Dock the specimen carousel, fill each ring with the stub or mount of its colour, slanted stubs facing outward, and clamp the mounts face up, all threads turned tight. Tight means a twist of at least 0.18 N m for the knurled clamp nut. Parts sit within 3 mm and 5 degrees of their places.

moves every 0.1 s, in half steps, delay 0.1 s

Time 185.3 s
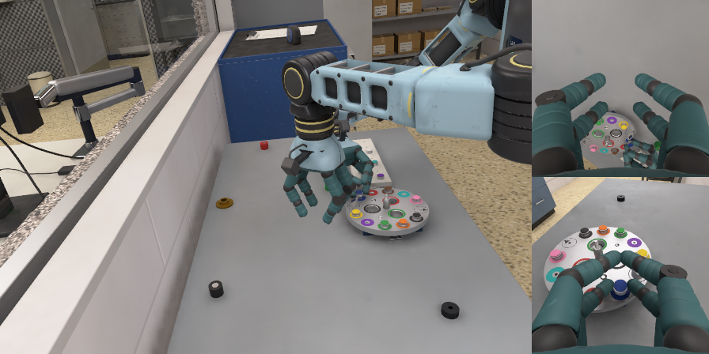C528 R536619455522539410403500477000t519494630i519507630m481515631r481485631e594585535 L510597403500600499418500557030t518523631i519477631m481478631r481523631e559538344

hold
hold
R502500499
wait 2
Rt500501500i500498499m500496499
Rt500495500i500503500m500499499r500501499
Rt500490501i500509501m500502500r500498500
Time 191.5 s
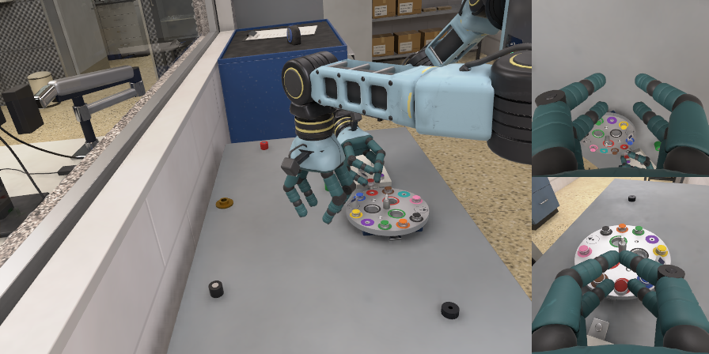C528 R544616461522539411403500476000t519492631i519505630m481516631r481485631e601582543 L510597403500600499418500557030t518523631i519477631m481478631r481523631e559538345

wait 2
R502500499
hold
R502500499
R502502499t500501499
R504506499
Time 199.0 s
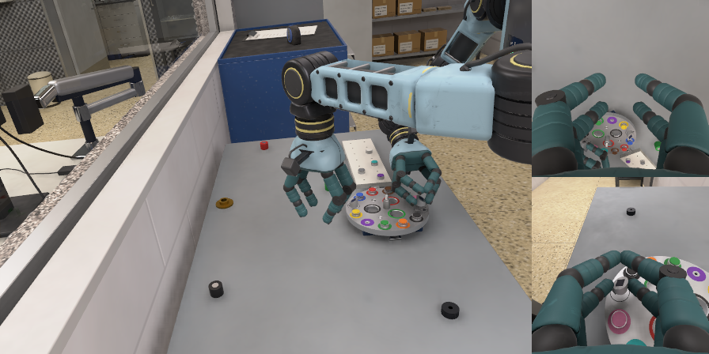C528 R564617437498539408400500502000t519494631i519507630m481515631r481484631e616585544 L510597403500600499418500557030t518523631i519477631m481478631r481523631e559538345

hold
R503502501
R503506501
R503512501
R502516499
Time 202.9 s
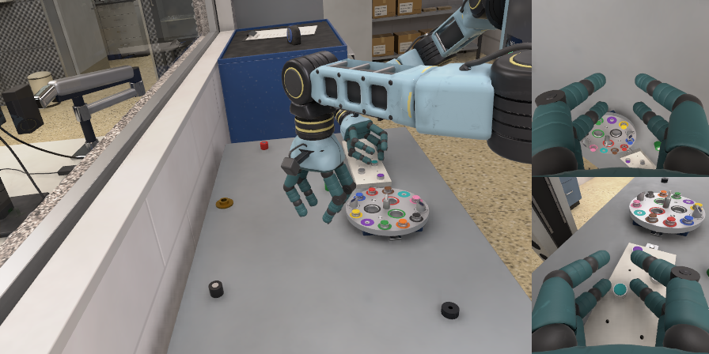C528 R555622500532539414406500465021t519481631i519519631m481519631r481481631e609573553 L510597403500600499418500557030t518523631i519477631m481478631r481523631e559538345

hold
R502502499
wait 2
Rt500506500i500495500m500495500r500505500
hold
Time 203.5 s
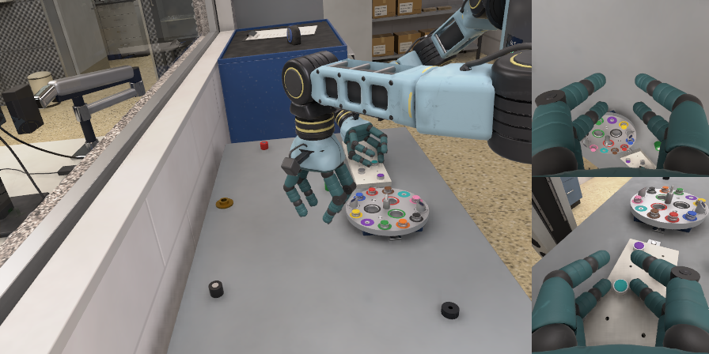C528 R555624500533539414407500464021t519482631i519519631m481519631r481481631e609574552 L510597403500600499418500557030t518523631i519477631m481478631r481523631e559538345

Ri500495500
Rt500506500i500495500m500495500r500505500
Rt500506500i500495500m500499500r500501500
Ri500495500
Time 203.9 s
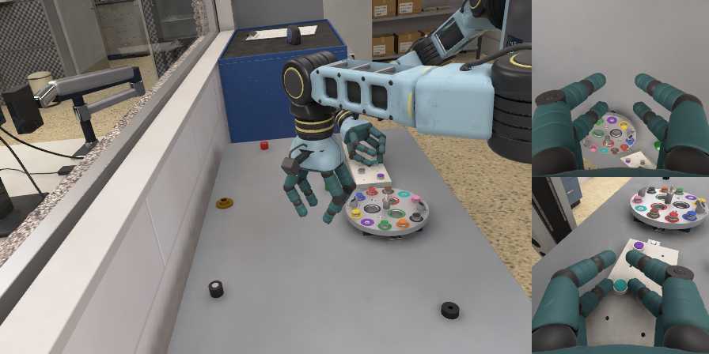C528 R555624500533539414407500464007t519489631i519513631m481516632r481484632e609574552 L510597403500600499418500557030t518523631i519477631m481478631r481523631e559538345

R501500497t500506500i500495500
Ri500495500
R502498499t500501500m500498500r500502500
R502490499t500503498i500495498m500493498r500507498
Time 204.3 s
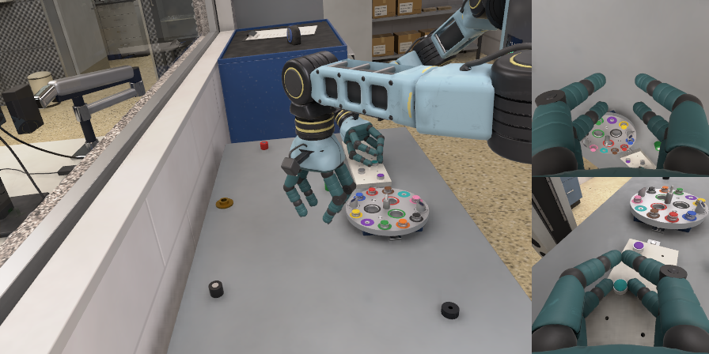C528 R555624500533539414407500464000t519494632i519508632m481516631r481484632e609574552 L510597403500600499418500557030t518523631i519477631m481478631r481523631e559538345

R502480499
R501470497t500503498
R502464495
R505464479500496500500m500494498e497486510
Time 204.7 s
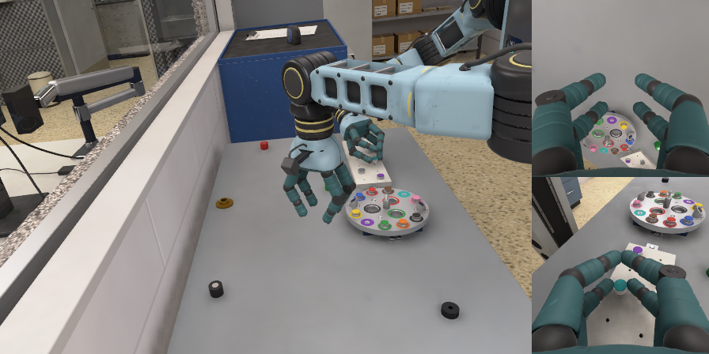C528 R555620500533539414407500464000t519495631i519507631m481515632r481485632e609573553 L510597403500600499418500557030t518523631i519477631m481478631r481523631e559538345

R507468455500492500500
R510474426500484500500
R512480404500478500500
R514486391498472501500
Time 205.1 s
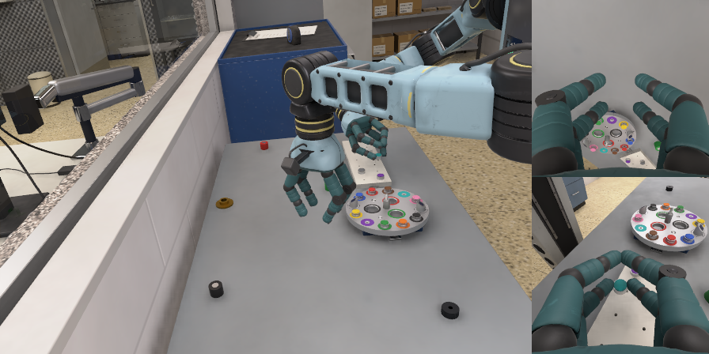C528 R556615492538540416409500459000t519494631i519507631m481515632r481485632e608572553 L510597403500600499418500557030t518523631i519477631m481478631r481523631e559538345

R512492385498470501500
R514496385500468500500
R514500385500470500500
R514504391500472500500
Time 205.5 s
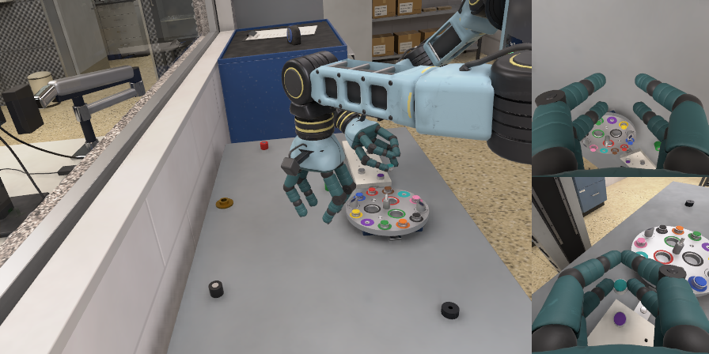C528 R559614472553539425418500443000t519494631i519507631m481515632r481485632e601579545 L510597403500600499418500557030t518523631i519477631m481478631r481523631e559538345

R511510400501478502500
R509514425501484502500t500502499i500497498
R507516449501490502500
R505512473
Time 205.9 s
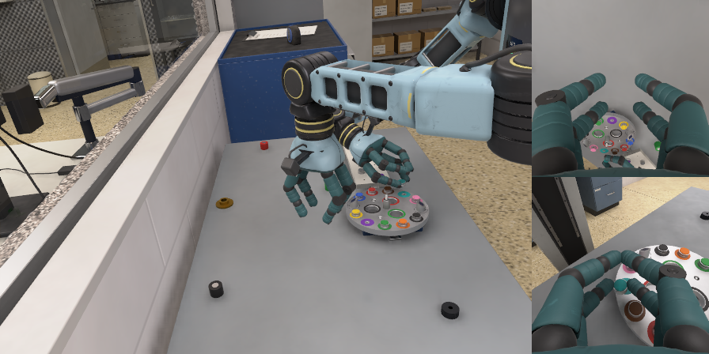C528 R561616456562539432426500432000t519494631i519507631m481515632r481485632e592585534 L510597403500600499418500557030t518523631i519477631m481478631r481523631e559538345

hold
hold
hold
R502502499
R502506499
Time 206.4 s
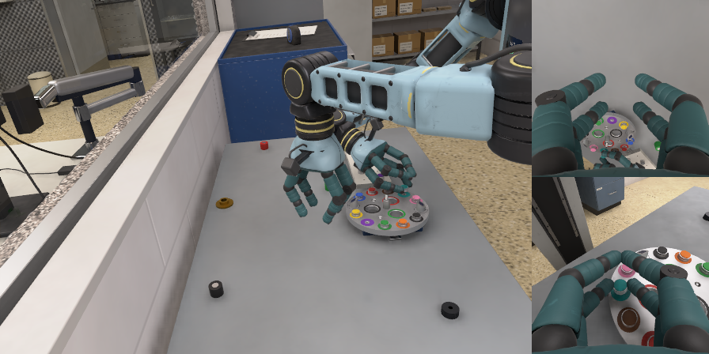C528 R561617454563539433427500431000t519495631i519508631m481515632r481485632e591586531 L510597403500600499418500557030t518523631i519477631m481478631r481523631e559538344

R502512499
R502516499
R502512499
hold
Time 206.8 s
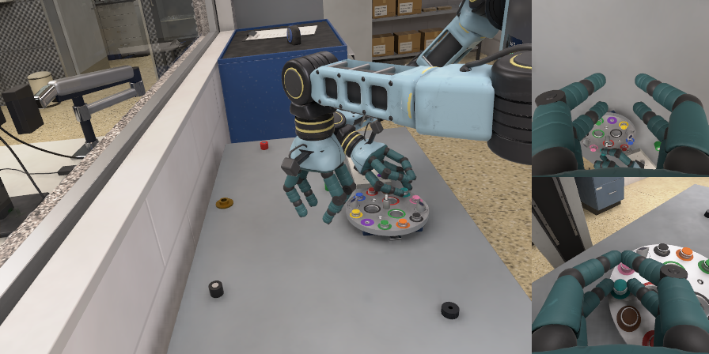C528 R561619454563539433427500432000t519495631i519508631m481515632r481485632e591586531 L510597403500600499418500557030t518523631i519477631m481478631r481523631e559538344

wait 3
Rt500498499i500501499m500497498r500504498
Rt500491500i500507500m500501499r500500499
Rt500487501i500511501m500503500r500497500
Ri500510501m500503500r500497500
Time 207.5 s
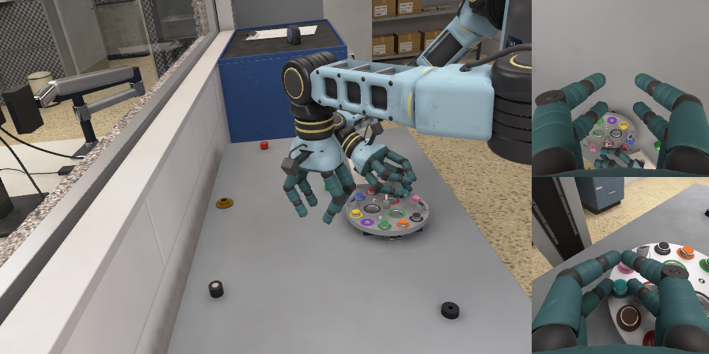C528 R561620454563539433427500432001t519492630i519509630m481516631r481484631e591587531 L510597403500600499418500557030t518523631i519477631m481478631r481523631e559538344

Rm500503500r500497500
Rt500498500m500502500
Ri500501500r500499500
R502498499
R502488499
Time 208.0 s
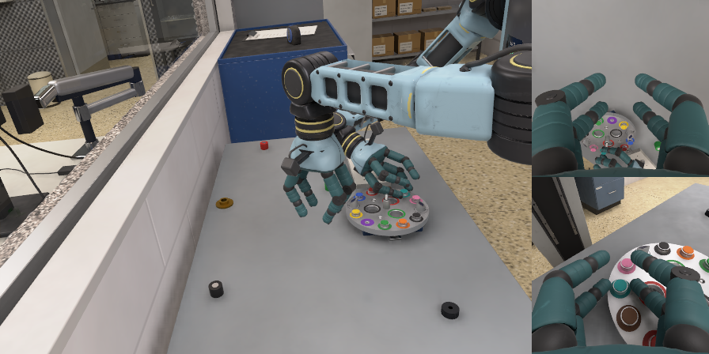C528 R561620454563539433427500432021t519481631i519519631m481519631r481481631e591587531 L510597403500600499418500557030t518523631i519477631m481478631r481523631e559538344

R501478504
R497470520500504500500
R492472543500510500500
R487482571500518500500
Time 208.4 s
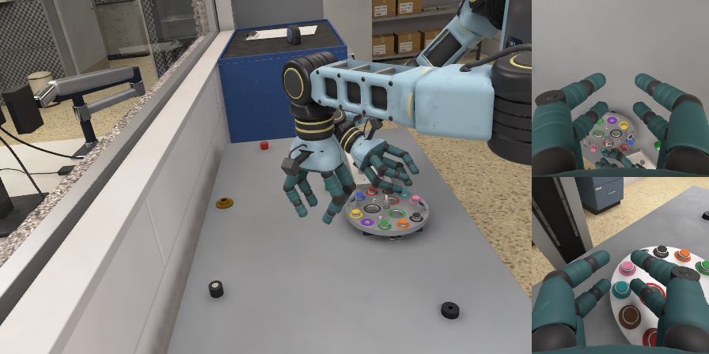C528 R561616456562540432426500433021t519481631i519519631m481519631r481481631e591586532 L510597403500600499418500557030t518523631i519477631m481478631r481523631e559538344

R482496593500526500500
R481508602497530499500e542468559
R481518602499528498500
R485526582500522500500
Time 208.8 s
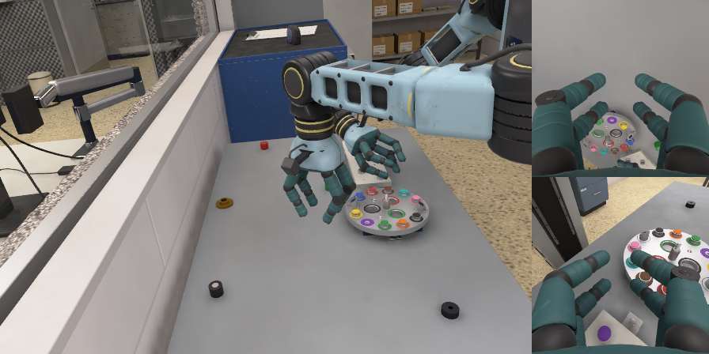C528 R557616471551539423417500445021t519481631i519519631m481519631r481481631e598582541 L510597403500600499418500557030t518523631i519477631m481478631r481523631e559538344

R489532559500516500500
R495534534
R499532515
R501522504
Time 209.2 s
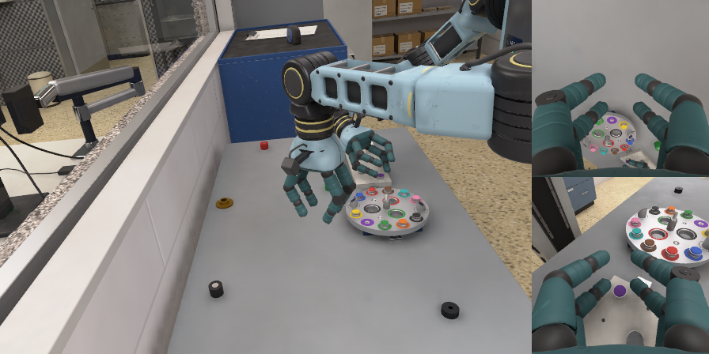C528 R555621481544539419412500452021t519481631i519519631m481519631r481481631e602579546 L510597403500600499418500557030t518523631i519477631m481478631r481523631e559538345

R502512499
hold
hold
Rr500501500
Rm500499500
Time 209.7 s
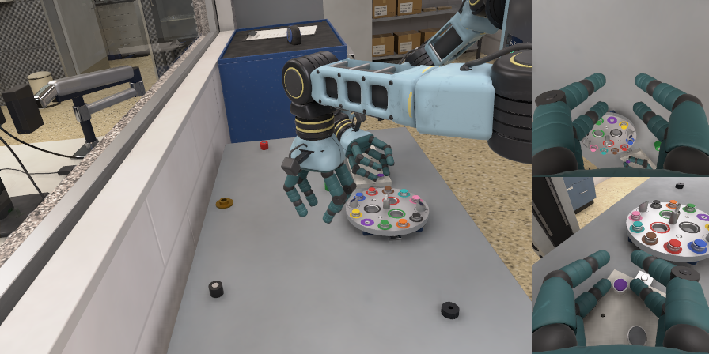C528 R555624481544539419412500452021t519481631i519519631m481519631r481481631e601580545 L510597403500600499418500557030t518523631i519477631m481478631r481523631e559538345

Rt500505500i500495500m500495500r500506500
hold
Rt500505500i500495500m500495500
Rt500505500i500495500m500494500r500507500
Rt500505500i500495500m500499500r500502499
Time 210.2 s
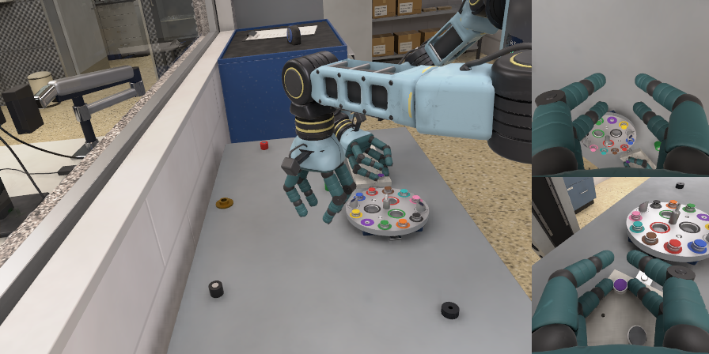C528 R555624481544539419412500452011t519486631i519514631m481516632r481484632e601580545 L510597403500600499418500557030t518523631i519477631m481478631r481523631e559538345

R501500497t500505500i500495500
Rt500505500i500495500
Rt500505500i500495500
Rt500504500i500495500
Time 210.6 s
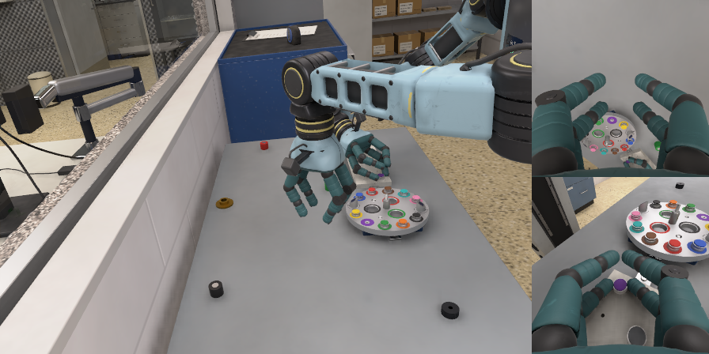C528 R555624481544539419412500452000t519492631i519509631m481515632r481484632e601580545 L510597403500600499418500557030t518523631i519477631m481478631r481523631e559538345

Rt500502499i500496498m500493498r500507498
R502494499t500505497i500491495m500488496r500513496
R502486499t500502498i500496497m500493498r500507498
R502474499i500497498m500494498
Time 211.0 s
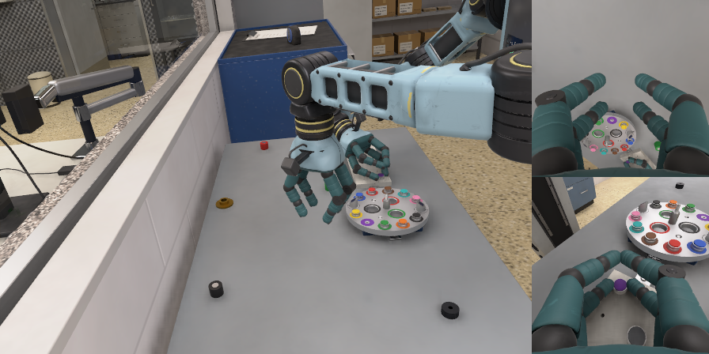C528 R554623481544539419412500452000t519494631i519506631m481515631r481485631e601580545 L510597403500600499418500557030t518523631i519477631m481478631r481523631e559538345

R504466499
R497462486
R489462464
R476464434
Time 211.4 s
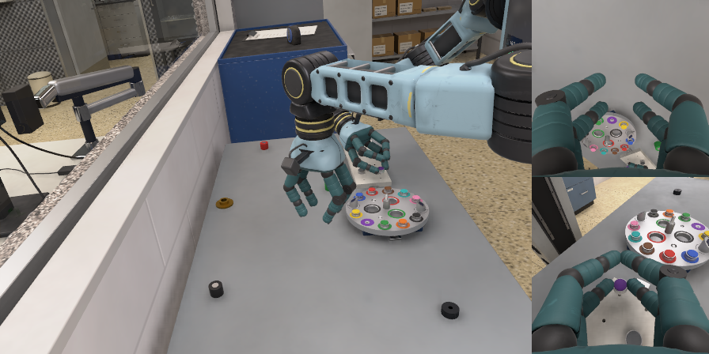C528 R554618480544539419412500452000t519494631i519507630m481515632r481485632e602578546 L510597403500600499418500557030t518523631i519477631m481478631r481523631e559538345

R466470406
R460476387
R456482378
R455488374
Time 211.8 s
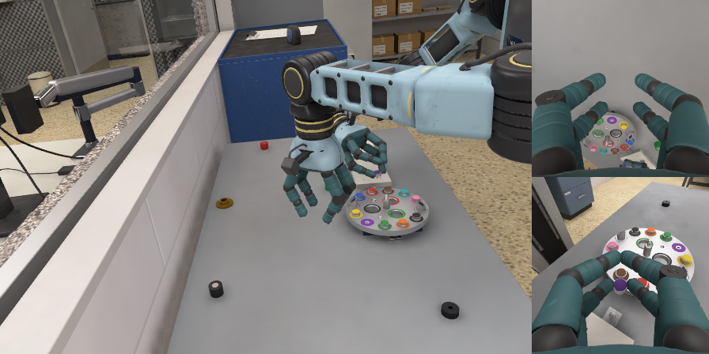C528 R548613464545539419412500452000t519494631i519507630m481515632r481485632e595582540 L510597403500600499418500557030t518523631i519477631m481478631r481523631e559538345

R455494374
R455502376501502502500
R458510381
R464520400
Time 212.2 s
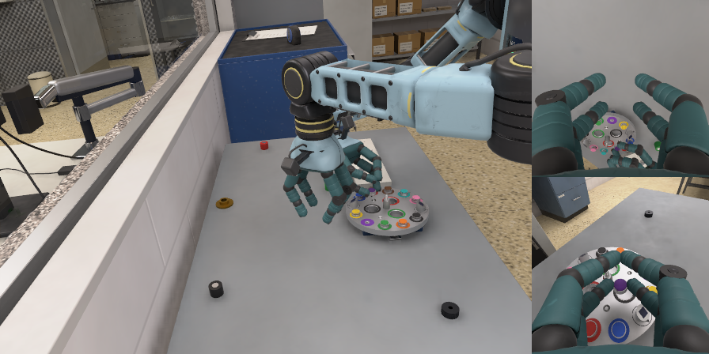C528 R540612443545539419412500452000t519494631i519507630m481515632r481485632e584585525 L510597403500600499418500557030t518523631i519477631m481478631r481523631e559538345

R474530428
R485528459
R496518482
hold
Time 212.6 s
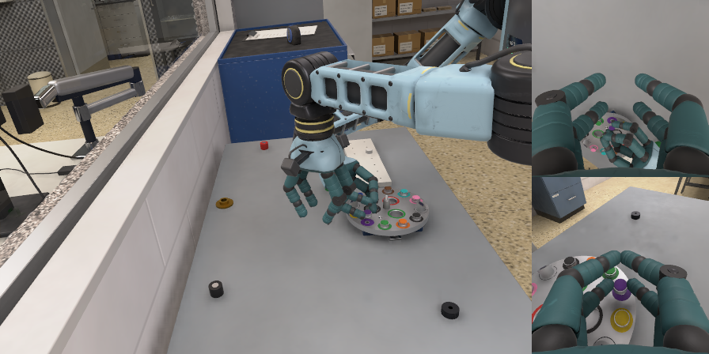C528 R536617431544539419412500452000t519494631i519507630m481515632r481485632e578585513 L510597402500600499418500557030t518523631i519477631m481478631r481523631e559538344

hold
hold
R503504501
R503508501
R503512501
